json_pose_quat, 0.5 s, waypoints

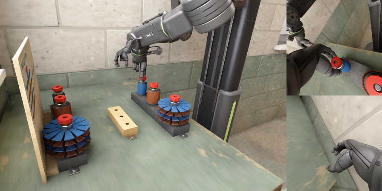R 292 -345 112, 1 -2 -100, 54 -84 3, 41, tips 12 12 104, 20 66 105, 5 66 105, -8 34 56, -18 33 50. L 294 -87 119, 1 3 -100, 50 86 3, 36, tips 11 -15 104, 19 -64 105, 5 -63 105, -8 -35 47, -18 -35 43. Base. Camera 658 595 358, -44 -81 -39, -89 46 4
{"right": {"position": [0.292, -0.345, 0.112], "rotation": [0.013, 0.959, 0.283, 0.003], "gripper": 0.041, "thumb": [0.012, 0.012, 0.104], "index": [0.020, 0.066, 0.105], "middle": [0.005, 0.066, 0.105], "ring": [-0.008, 0.034, 0.056], "little": [-0.018, 0.033, 0.050]}, "left": {"position": [0.294, -0.087, 0.119], "rotation": [0.000, 0.261, 0.965, 0.015], "gripper": 0.036, "thumb": [0.011, -0.015, 0.104], "index": [0.019, -0.064, 0.105], "middle": [0.005, -0.063, 0.105], "ring": [-0.008, -0.035, 0.047], "little": [-0.018, -0.035, 0.043]}, "base": [0.000, 0.000, 0.000]}

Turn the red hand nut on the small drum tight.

{"right": {"position": [0.292, -0.344, 0.112], "middle": [0.005, 0.065, 0.105], "little": [-0.018, 0.032, 0.050]}, "left": {"position": [0.294, -0.088, 0.122], "rotation": [0.001, -0.291, 0.957, 0.000], "index": [0.019, -0.063, 0.105], "middle": [0.005, -0.063, 0.106], "ring": [-0.008, -0.033, 0.049], "little": [-0.018, -0.034, 0.045]}}
